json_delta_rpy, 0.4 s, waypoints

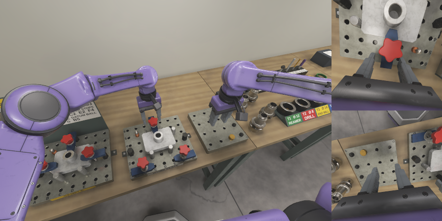R 428 -273 132, 0 0 -100, -14 99 0, 42. L 541 -20 51, -17 -2 -98, -13 99 0, 58. Base. Camera 126 -14 587, 64 -11 -76, -17 -99 0

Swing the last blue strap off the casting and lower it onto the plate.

{"right": {"position": {"x": 0.1, "y": 0.0, "z": -0.1}}, "left": {"position": {"x": 0.0, "y": -0.1, "z": -0.2}, "grip": 0.00}, "base": {"forward": -0.1, "left": 0.0, "turn_left": 0.0}}
